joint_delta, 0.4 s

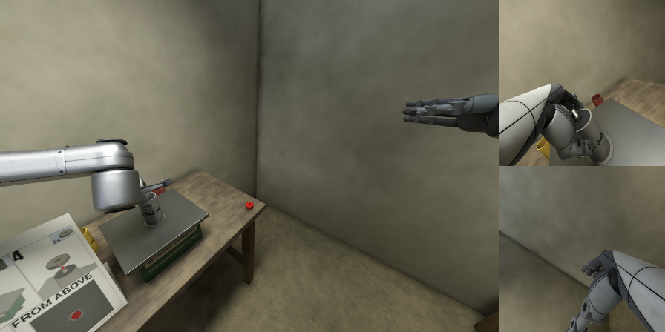R joints 21 65 45 117 -104 80 -80, 507 -415 1229, 67 73 -11, 72 -68 -13, 104, tips 9 -10 133, 25 112 135, 7 113 135, -11 113 131. L joints 86 77 -74 128 -131 92 -71, 582 288 932, 31 3 -95, -77 -58 -27, 49, tips 13 -18 134, 25 -84 135, 6 -84 136, -11 -77 131. Torso joints 579. Base. Camera 145 -8 1303, 87 -7 -50, -8 -100 0

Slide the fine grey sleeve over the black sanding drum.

L500501500500502499499505t500503500i500497500m500498500r500498500 B500500500
